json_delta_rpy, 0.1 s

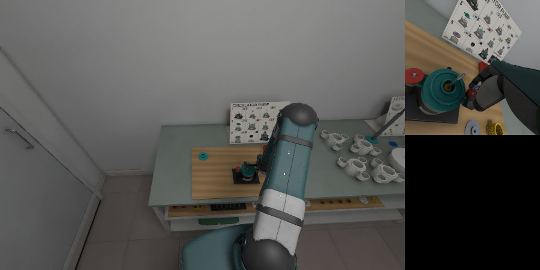R 498 -260 868, 0 0 -100, 85 -53 0, 16, tips 14 25 125, 16 69 126, 6 44 74. Camera 18 158 1739, 67 -12 -73, -18 -98 0

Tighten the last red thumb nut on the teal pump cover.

{"arm": {"position": {"x": -1.3, "y": -1.9, "z": -0.1}, "grip": 0.19}}
